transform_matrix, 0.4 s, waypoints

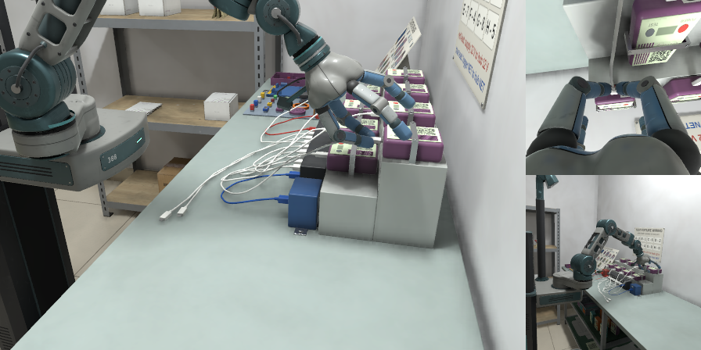R 715 -21 991, 64 6 -77, 56 65 52, 86, tips 0 -16 156, 18 0 157, 0 88 157, -87 0 158. Base. Camera 743 -795 1276, -26 86 -44, 96 28 -1
matrix: -0.526 0.560 0.640 0.715 0.761 0.646 0.061 -0.021 -0.379 0.519 -0.766 0.991; gripper: 0.086; thumb: 0.000 -0.016 0.156; index: 0.018 0.000 0.157; middle: 0.000 0.088 0.157; ring: -0.087 0.000 0.158
base: 0.000 0.000 0.000

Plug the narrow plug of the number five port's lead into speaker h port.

matrix: -0.521 0.552 0.651 0.723 0.753 0.656 0.047 -0.020 -0.401 0.515 -0.757 0.992; gripper: 0.071; thumb: 0.000 0.008 0.141; index: -0.019 0.000 0.130
base: 0.000 0.000 -0.001
